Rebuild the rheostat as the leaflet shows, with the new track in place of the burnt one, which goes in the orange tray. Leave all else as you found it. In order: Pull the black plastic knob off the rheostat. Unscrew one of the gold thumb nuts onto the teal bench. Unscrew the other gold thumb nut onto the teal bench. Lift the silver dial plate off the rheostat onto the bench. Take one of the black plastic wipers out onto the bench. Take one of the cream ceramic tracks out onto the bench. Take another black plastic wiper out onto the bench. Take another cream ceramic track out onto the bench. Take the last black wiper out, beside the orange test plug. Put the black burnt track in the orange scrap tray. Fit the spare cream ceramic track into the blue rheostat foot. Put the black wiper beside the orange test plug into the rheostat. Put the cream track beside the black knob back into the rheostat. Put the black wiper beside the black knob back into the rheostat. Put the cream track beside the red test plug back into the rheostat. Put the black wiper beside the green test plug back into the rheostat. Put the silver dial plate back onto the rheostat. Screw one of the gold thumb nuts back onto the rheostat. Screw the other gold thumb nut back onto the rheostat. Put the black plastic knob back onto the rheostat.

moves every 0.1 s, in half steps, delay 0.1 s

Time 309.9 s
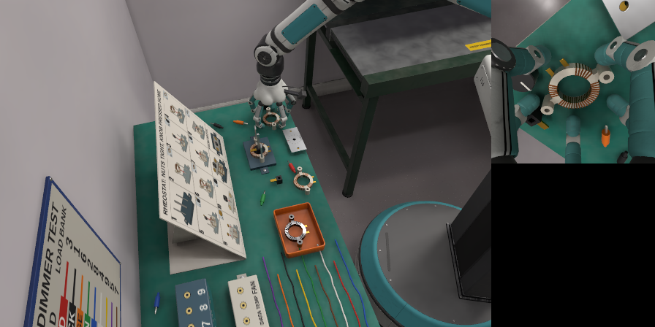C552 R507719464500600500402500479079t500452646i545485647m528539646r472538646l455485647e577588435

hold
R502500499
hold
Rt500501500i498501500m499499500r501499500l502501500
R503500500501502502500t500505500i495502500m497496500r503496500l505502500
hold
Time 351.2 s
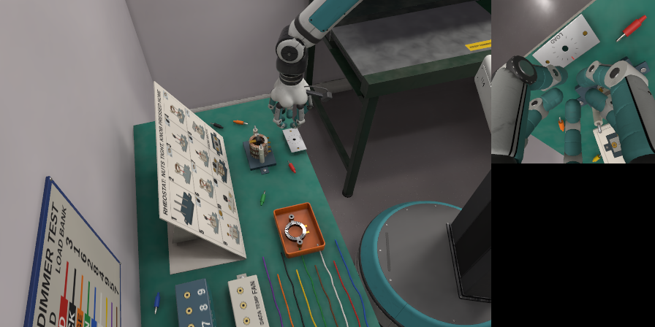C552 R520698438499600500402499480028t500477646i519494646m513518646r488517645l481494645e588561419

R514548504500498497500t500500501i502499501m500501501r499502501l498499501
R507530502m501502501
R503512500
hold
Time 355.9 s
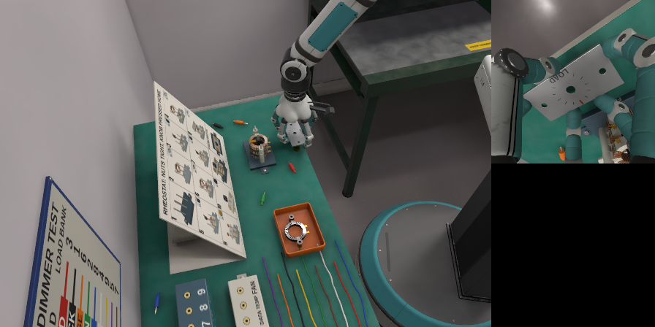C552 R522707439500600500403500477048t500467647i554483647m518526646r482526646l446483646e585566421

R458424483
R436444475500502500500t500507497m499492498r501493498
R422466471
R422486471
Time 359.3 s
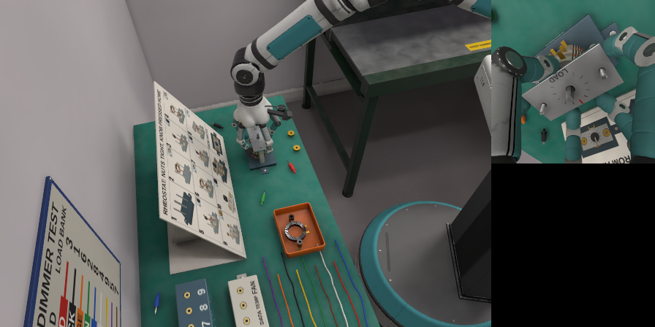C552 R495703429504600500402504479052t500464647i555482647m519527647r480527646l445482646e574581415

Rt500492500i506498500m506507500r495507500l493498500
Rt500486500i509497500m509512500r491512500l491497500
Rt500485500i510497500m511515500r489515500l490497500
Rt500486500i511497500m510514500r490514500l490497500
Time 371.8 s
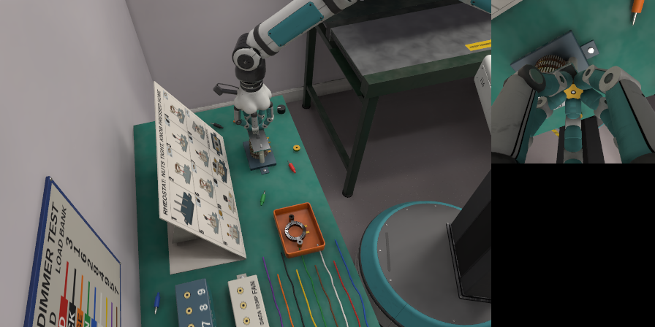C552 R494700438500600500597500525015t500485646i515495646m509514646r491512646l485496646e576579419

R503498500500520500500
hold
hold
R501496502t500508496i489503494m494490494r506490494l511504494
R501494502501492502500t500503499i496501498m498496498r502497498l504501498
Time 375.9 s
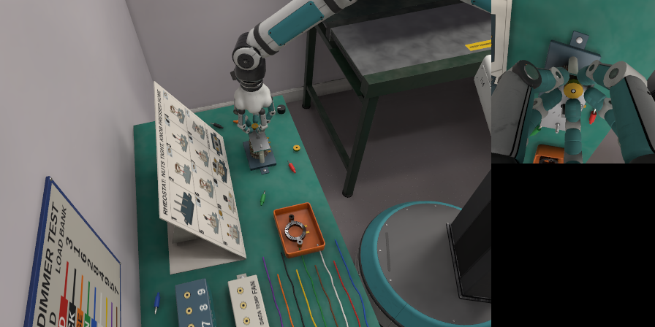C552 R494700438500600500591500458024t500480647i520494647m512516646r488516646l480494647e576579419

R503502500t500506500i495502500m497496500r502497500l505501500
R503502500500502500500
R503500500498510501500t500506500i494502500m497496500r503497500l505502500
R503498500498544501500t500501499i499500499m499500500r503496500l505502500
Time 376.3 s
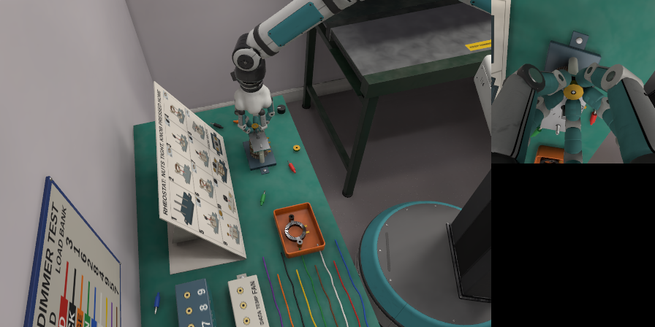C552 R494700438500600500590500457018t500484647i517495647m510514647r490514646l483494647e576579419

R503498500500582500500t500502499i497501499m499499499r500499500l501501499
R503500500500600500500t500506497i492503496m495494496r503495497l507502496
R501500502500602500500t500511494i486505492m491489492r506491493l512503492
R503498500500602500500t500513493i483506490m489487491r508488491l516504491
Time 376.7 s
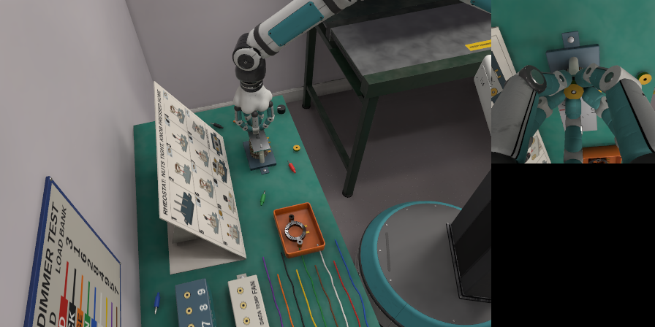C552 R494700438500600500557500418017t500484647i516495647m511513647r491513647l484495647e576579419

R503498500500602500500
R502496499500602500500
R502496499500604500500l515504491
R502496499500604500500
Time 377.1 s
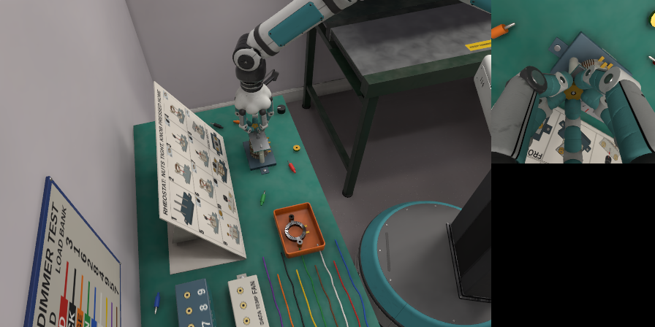C552 R494700438500600500483500401014t500485647i515496647m510512646r491512646l485495646e576579419

R500496500500602500500
R500498500500602500500
R500496500498602501500
R500496500498602501500
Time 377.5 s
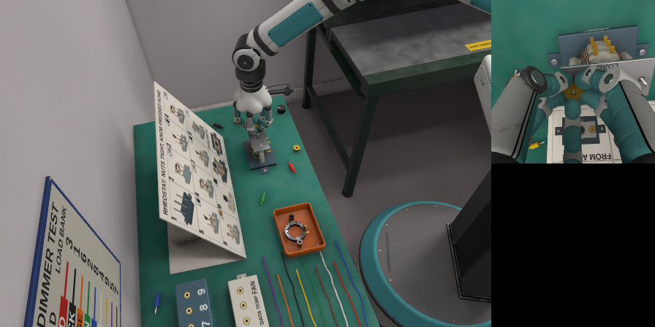C552 R494700438500600500419501442014t500485647i515496647m510512646r491512646l485495646e576580419

R500496500500604500500
R500496500500604500500
R500496500501602502500i485504491r509490492
R500496500501602502500
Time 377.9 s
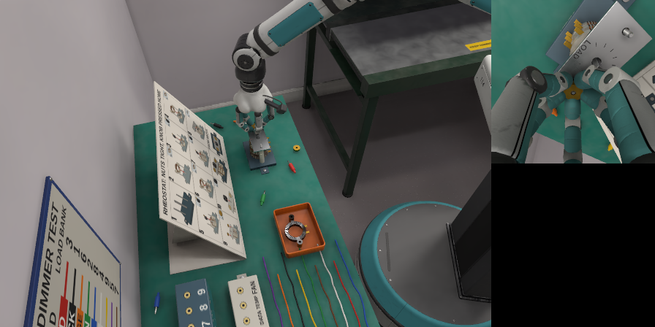C552 R494700438501600500401501516014t500485647i515496647m510512646r491512646l485495646e576580419

R500496500500602500500
R501496502498604501500
R501496502501604502500
R501496502500602500500
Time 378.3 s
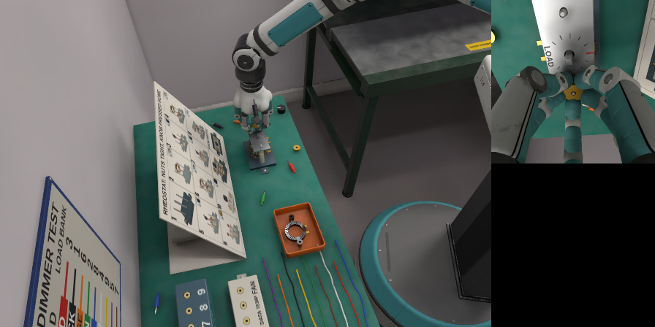C552 R494700438500600500441500581014t500485647i515496647m510512646r491513646l485495646e576579419

R500496500500602500500
R501496502500604500500
R501496502501602502500
R501496502501602502500
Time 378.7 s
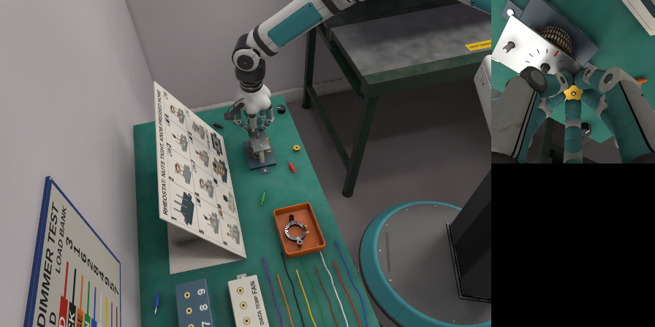C552 R494701438501600500525500597015t500486647i515496646m510512646r491513646l485495646e576579419

R501496502500602500500
R501496502500604500500
R501496502500604500500
R501496502500602500500
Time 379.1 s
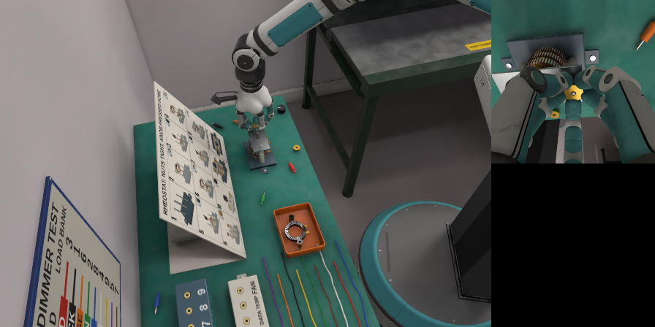C552 R494700438500600500580500560015t500486647i515496647m510512646r491513646l485496646e576580419

R503496500501596502500t500508496i489501495m491492494r505492495l512500494
R503496500501560502500t500509495i488502494m490491493r506490494l513502493
Rt500510495i486503493m489490492r507489493l514503492
Rt500510495i487503493m490491493r507491494l512504493
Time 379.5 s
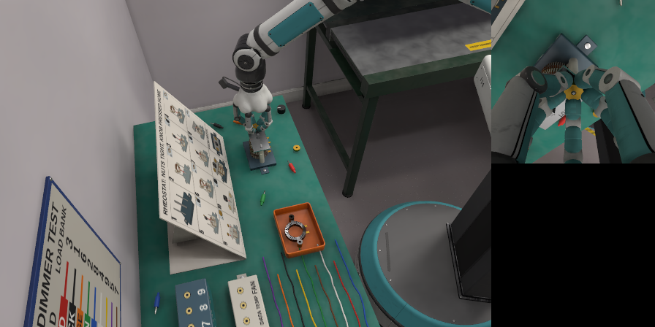C552 R494700438500600500600500500015t500485647i515495647m510513647r491513646l486494646e576579419

R503496500500500500500t500508496i489502494m492492494r506493495l511503494
hold
Rt500506497i491501496m494494496r505494497l508503496
R503494500t500502499i497500499m498498499r502498499l503501499
R503492500500492500500t500499500i501500500m500501500r499500500l500499500
R503492500500456500500l500499500
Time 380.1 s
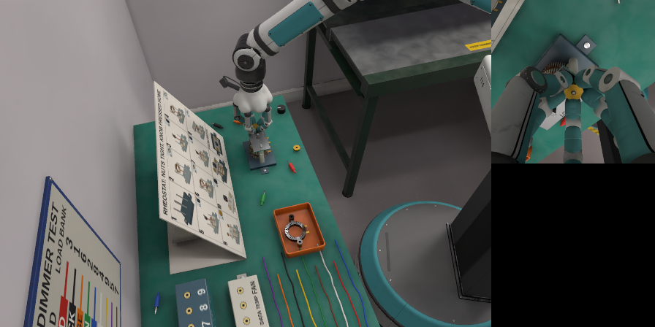C552 R494700438500600500600500499016t500485647i516495648m510514647r490513646l485495647e576579419

R501494502500418500500i500500499m500501499r499501499l499500499
R501496502500400500500t500499499i500500499l499500499
R503498500500398500500t500497499i502499499m502502499r499503499l497500499
R503498500500398500500t500496500i504499500m503503500r499504500l496499500
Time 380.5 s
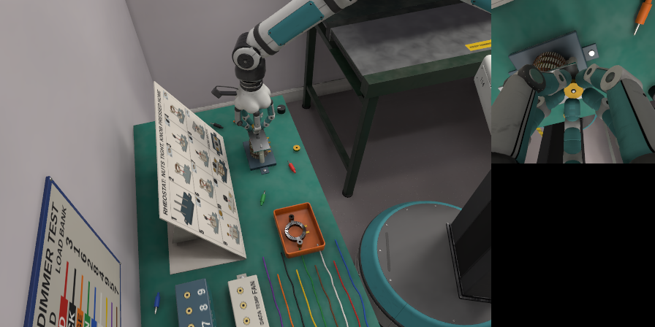C552 R494699438500600500577500564020t500483647i517495647m510516646r489515646l483494646e576579419

R503500500500396500500t500497500i503499500r499502500l498499500
R503498503500396500500t500498500m501501500
R503498503499398498500i500499500m500499500r500499501
R501498502499398498500l500501500
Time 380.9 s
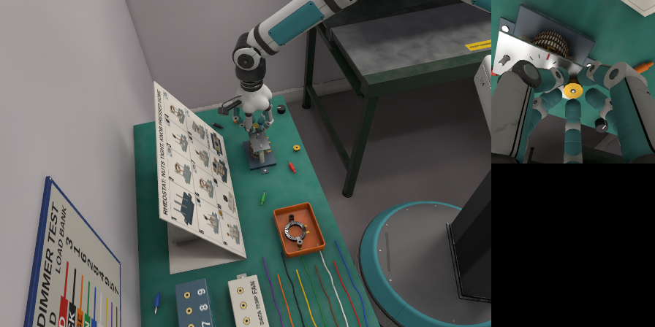C552 R494699438500600500518500598026t500479647i520494647m513518646r488517646l481493646e576579419

R503500500500398500500
R503498500498398501500
R503496500498398501500
R501498502500396500500
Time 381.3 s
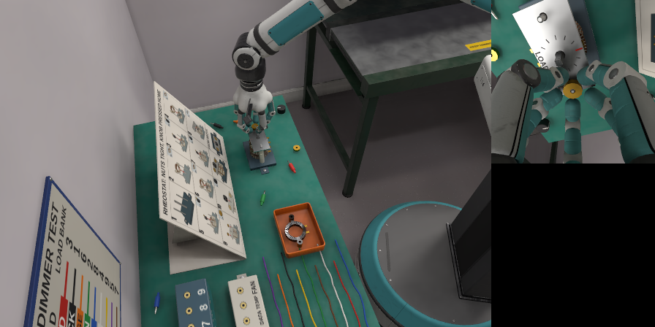C552 R494700438500600500444500583025t500479647i519494647m512517646r488516647l481494646e576579419

R503498500500396500500
R503498500500398500500
R501498502500398500500
R501498502500398500500
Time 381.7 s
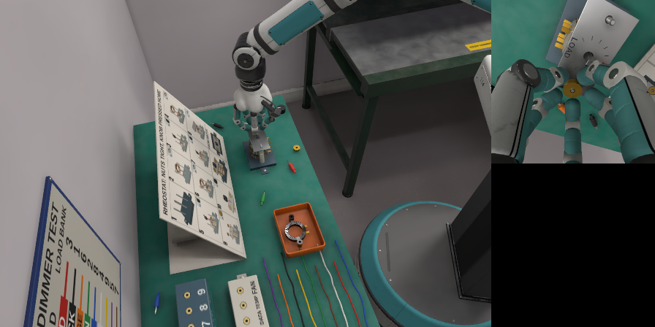C552 R494699438500600500402500519025t500479647i519494647m512517646r488516647l481494646e576579419

R503498500500398500500
R503498500500398500500
R503498500500396500500
R503498500500396500500
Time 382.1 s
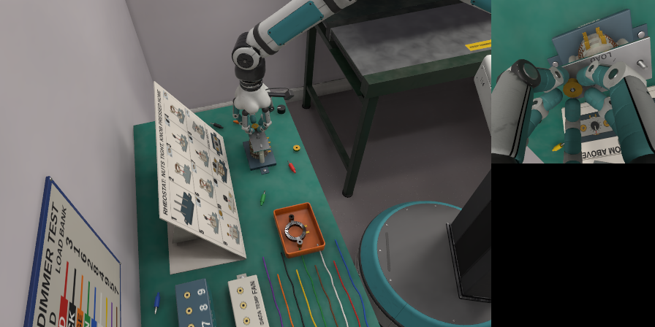C552 R494700438500600500417500445025t500479647i519494647m512517646r488516647l481494646e576579419

R503498500500398500500
R501498502498398501500
R503498500498398501500
R503498500501398502500
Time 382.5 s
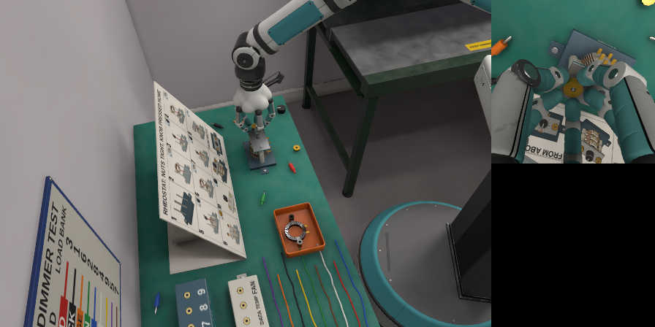C552 R494700438500600499480499402025t500479647i519494647m512516646r488516647l481494646e576579419

R501498502501396502500
R501498502500396500500
R504498502500398500500
R503498500500398500500
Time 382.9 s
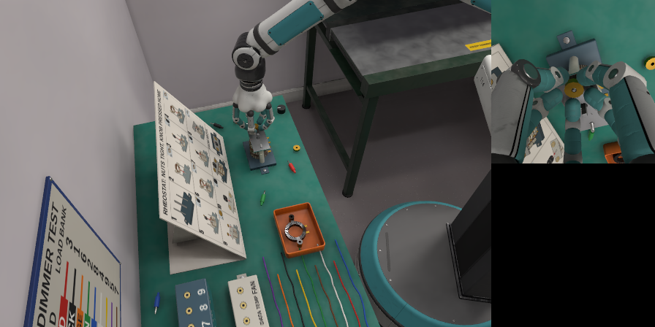C552 R494700438500600500555500416025t500479647i519494647m512516646r488516647l481494646e576579419

R501498502500404500500
R503498500500440500500r500501500
R503498500
hold
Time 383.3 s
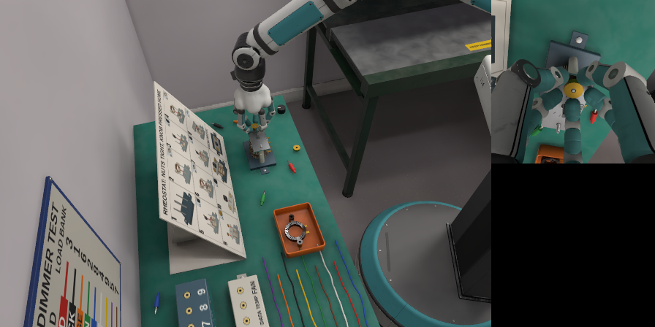C552 R494700438500600500591500458025t500479647i519494647m512516646r488516647l481494646e576579419

hold
R501502502t500504500i497501500m498498500r502497500l502501500
R501504502t500505500i495502500m497497500r503496500l504501500
Rt500505500m497496500r503496500
R503500500500510500500t500505500i495502500m497496500r504496500l504501500
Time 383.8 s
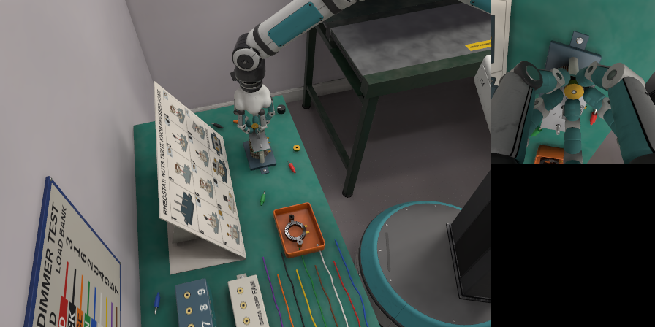C552 R494700438500600500591500458020t500482647i517494647m511515646r489514647l482494646e576580419

R503500500500546500500t500501500i500500499m501500500r501500500l504501501
R503500500500582500500t500500499i500500499m500501499r500500499l504501500
R503500500500598500500t500505497i493503496m495494496r504493496l505501497
R503500500500604500500t500509495i487506493m491489493r506488493l510503493
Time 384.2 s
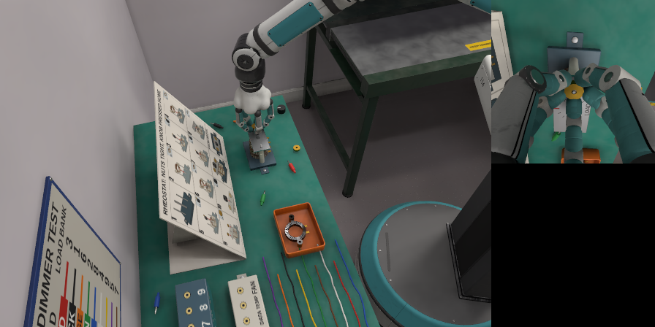C552 R494700438500600500572500431018t500484647i516494647m511514647r491514647l485495648e576580419

R504500502500604500500t500513494i482508490m489486491r509485491l515504490
R503498500500602500500t500512494
R503498500500602500500m491487492r510488491l515503491
R502498499500602500500i485508491
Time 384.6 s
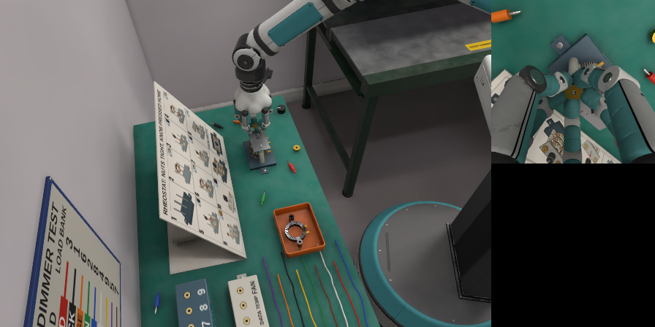C552 R494700438500600500503500400014t500485646i514494646m509513646r490512647l486496646e576580419

R502498499500604500500m492487492r511488491
R502498499500604500500
R502498499500602500500
R502498499500602500500
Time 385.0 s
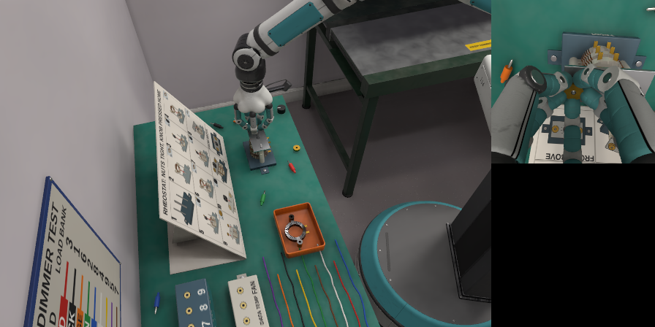C552 R494700438500600500425500434014t500485647i514494647m509513646r490512646l486496646e576580419

R502498499500602500500
R500498500500602500500
R500498500500604500500i485510491l516502491
R500498500501604502500
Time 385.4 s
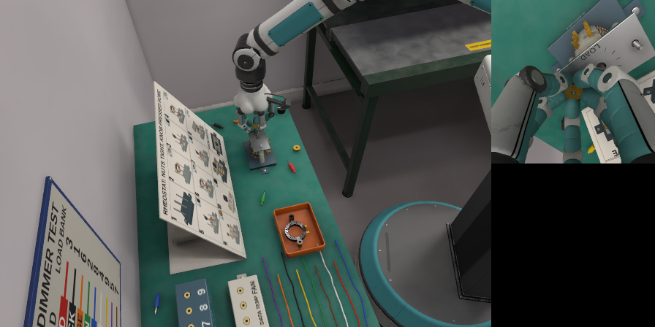C552 R494701438500600500400500496014t500485647i514494647m509513646r490512646l486496646e576580419

R500498500501602502500
R500498500500602500500
R500498500500602500500
R500498500500602500500
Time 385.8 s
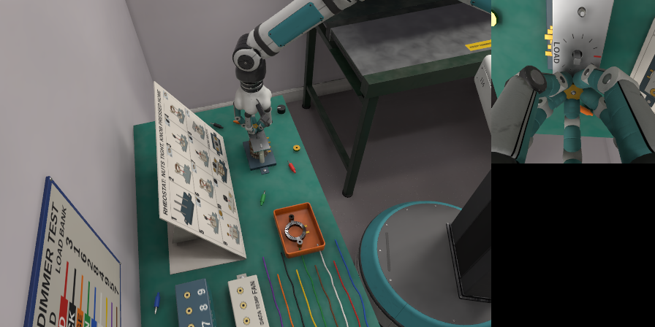C552 R494701438500600500426500568014t500485647i514494647m509513646r490512647l486495646e576580419

R500498500501604502500
R501498502501604502500
R501498502500602500500
R501498502498602501500r512489492l516502490
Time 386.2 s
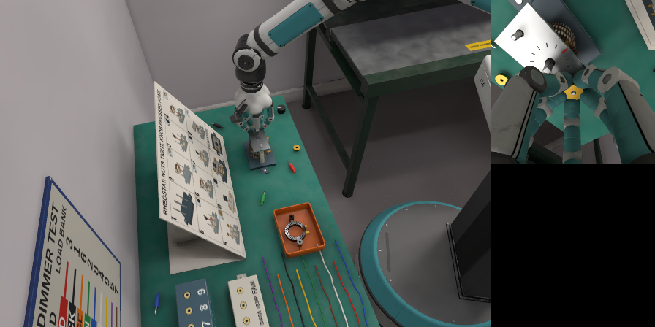C552 R494701438500600500496500600014t500485646i514495647m509513646r490512647l486495646e576579419

R501498502500602500500
R501498502500604500500
R501498502500604500500
R501498502500602500500
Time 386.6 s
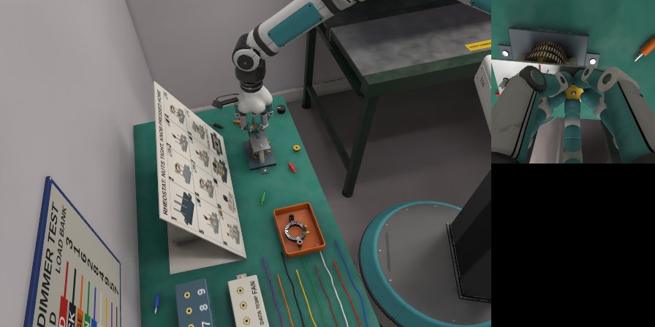C552 R494700438500600500574500567015t500486646i514495647m509513647r490512647l486495646e576580419

R501498502500602500500
R501498502500596500500t500507496i490509493m495490494r508492494l512500493
R503498500500560500500t500508496i489509492m494488493r509490493l513501492
Rt500509495i487510491m493487492r510489492l515501491
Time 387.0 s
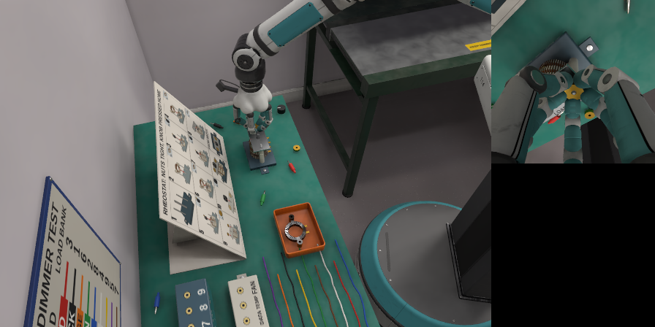C552 R494700438500600500600500508015t500486646i515495647m509513647r490512647l486495646e576580419

Rt500508496i487509492m494488493r509491493l513501493
R503498500501500502500t500507496i489508493m495489494r508492494l511500494
Rl511501494
hold
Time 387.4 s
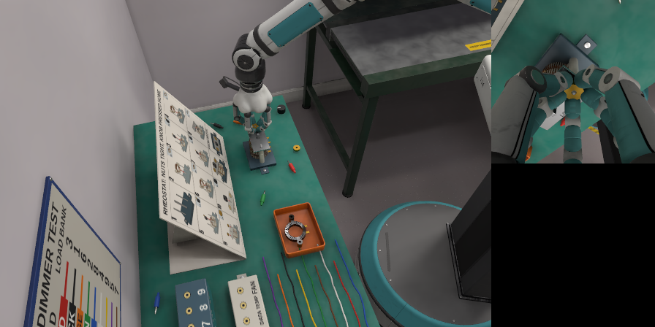C552 R494701438500600500600500498015t500485647i515495647m509513647r490512647l486495646e576579419

R501496502t500506497i491506495m496492496r506494496l509501495
R501494502t500502500i497502499m498497499r502498499l503500499
R501492502500492500500t500499500i501500500m500501500r500501500l499500500
R503492503500456500500
R501494502500418500500t500499499i501500499m501500499r500500499
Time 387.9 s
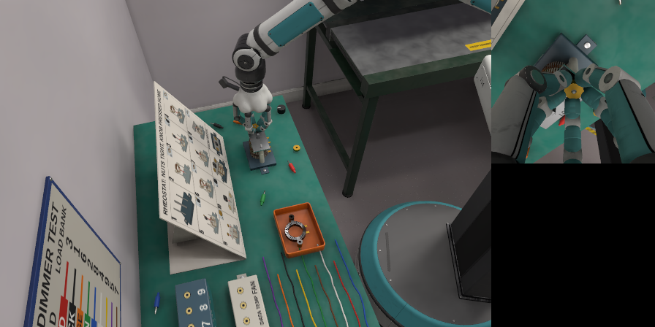C552 R494700438500600500600500505018t500484647i517494648m510515647r489514648l485495647e576579419

R503496500500400500500m501500499r500500499l499500499
R503498500500398500500t500497499i503499500m502502499r499502499l497499499
R501498502500398500500t500497500i503499500m503502499r498503499l496499499
R501498502499396498500m502502500r499502500l497499500
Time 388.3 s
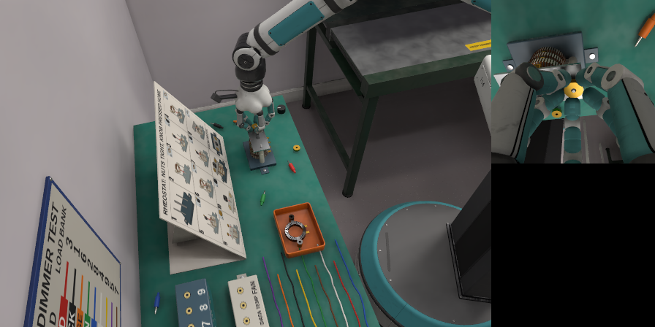C552 R494700438500600501570500571021t500482646i518494647m511515646r489515647l483494645e576579419

R504498502499396498500l499500500
R504498502498398501500t500499500l500500501
R503498500498398501500m499500500
R503498500500398500500l500500501
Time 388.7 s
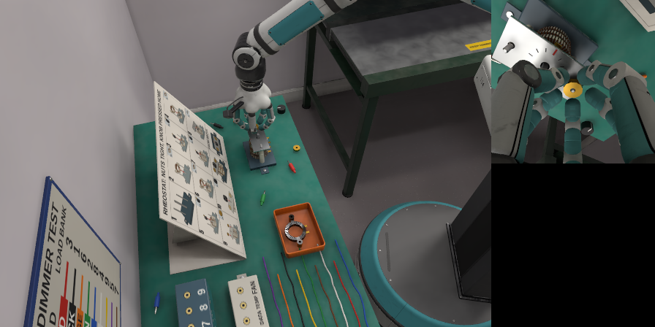C552 R494699438500600500499500600025t500480646i520494647m513517646r488516647l481494646e576579419

R501498502500398500500
R501498502500398500500
R503498500500398500500
R503498500500396500500
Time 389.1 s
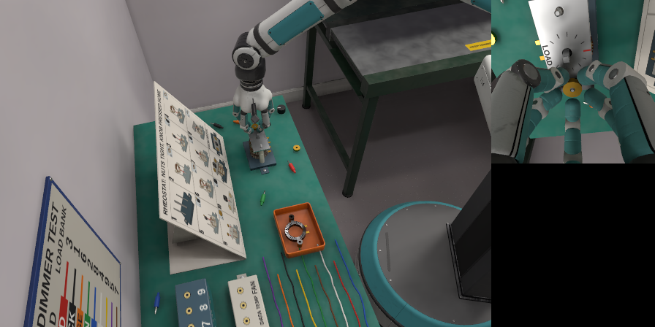C552 R494700438500600500423500563025t500480646i520494647m512517646r488516647l481494646e576579419

R501498502500396500500
R501498502500398500500
R503498500500398500500
R503498500500398500500i500499500
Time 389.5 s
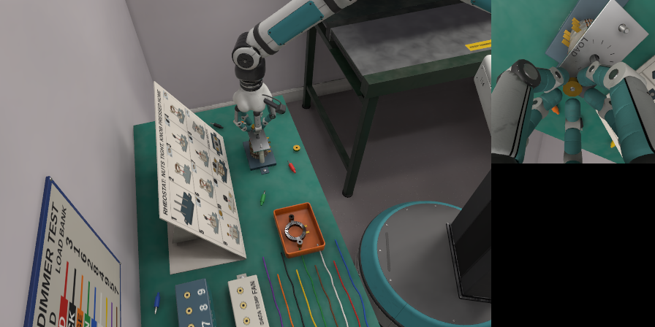C552 R494699438500600500400500500025t500480646i519494647m512517646r488516647l481494646e576579419

R503498500500398500500
R503498500500398500500
R503498500500396500500
R501498502500396500500
